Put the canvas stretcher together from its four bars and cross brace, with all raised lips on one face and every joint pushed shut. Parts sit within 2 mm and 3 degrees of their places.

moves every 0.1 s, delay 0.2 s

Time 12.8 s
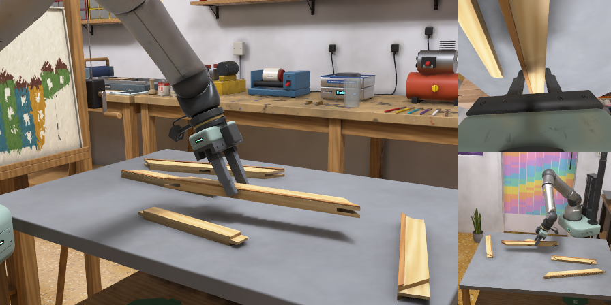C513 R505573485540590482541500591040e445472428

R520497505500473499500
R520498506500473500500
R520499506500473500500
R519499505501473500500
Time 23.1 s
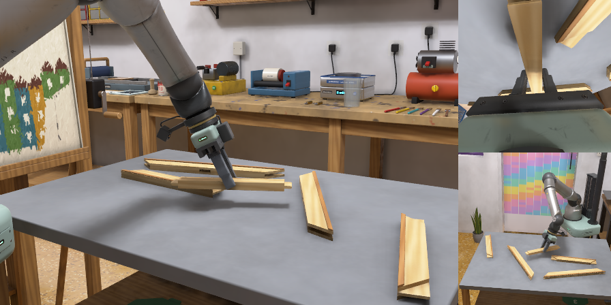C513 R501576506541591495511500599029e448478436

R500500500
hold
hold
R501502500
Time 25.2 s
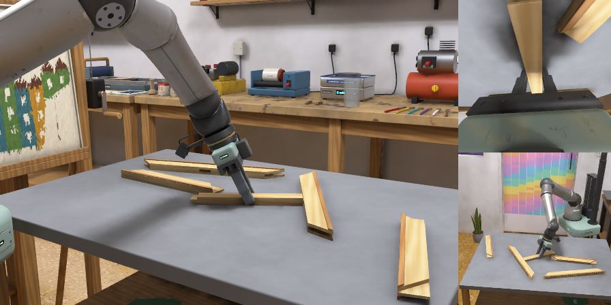C513 R510585507542591496509500600029e453486437

hold
R500501500500500500523
hold
hold
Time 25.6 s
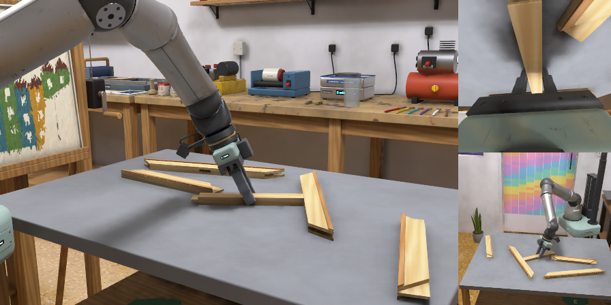C513 R510585507542591496509500600043e453486437

hold
R500498500
R499496500
R495490500
R492482501
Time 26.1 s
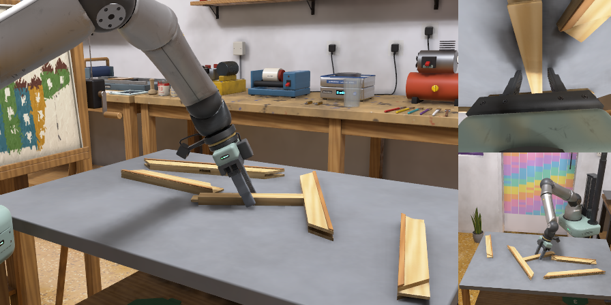C513 R510584507542591496509500600052e453486437

R489477502
R487478504500501501500
R483480509500503501516
R476484517500506501500e493492512
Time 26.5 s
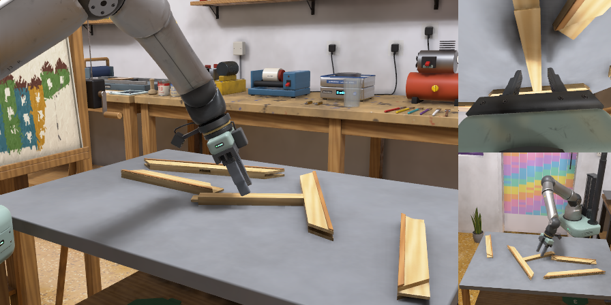C513 R506576507542591496509500600052e449479437

R468487526500509501500e493495521
R462489533500512501500e491497529
R457491537500513501500
R457493537500513502500
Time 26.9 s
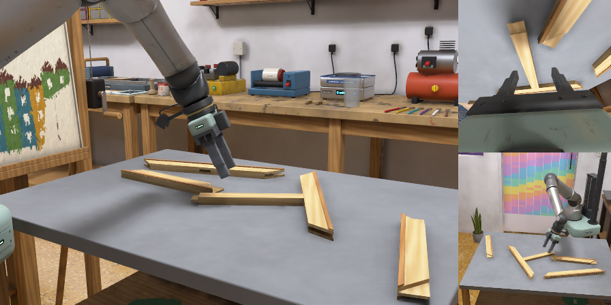C513 R494570516540591492521500598068e445476445

R457496537500513502500
R456499538501513501500e490509537
R456502538501513501500e490512536
R456505537501513502500e488514538
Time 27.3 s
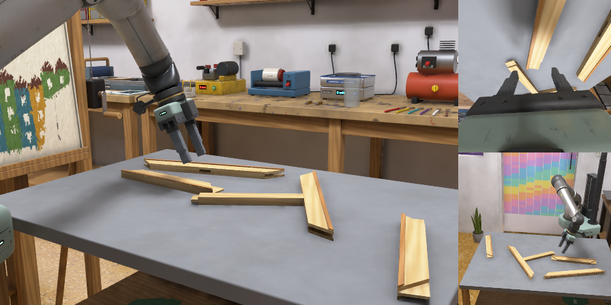C513 R475567533535592485540500592068e440478461

R459507535500512501500e487515536
R465508530500510501500
R474507522501507501500
R486504513501504500500
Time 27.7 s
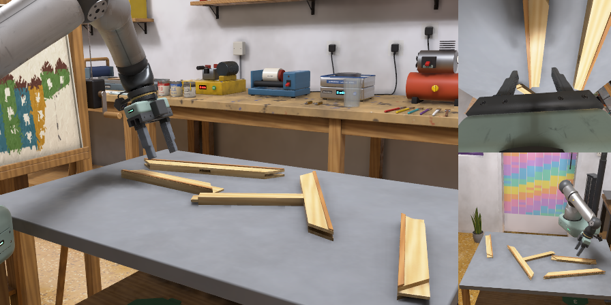C513 R456569549530593479557500582068e435484477

R494501505
hold
hold
R500500500
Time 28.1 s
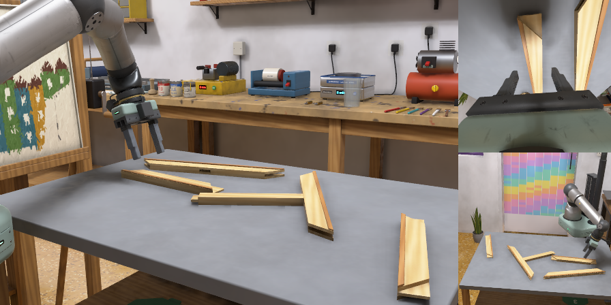C513 R450571553529593478561500579068e433486481

hold
R502501499
R506502496
R513506490
R522512482
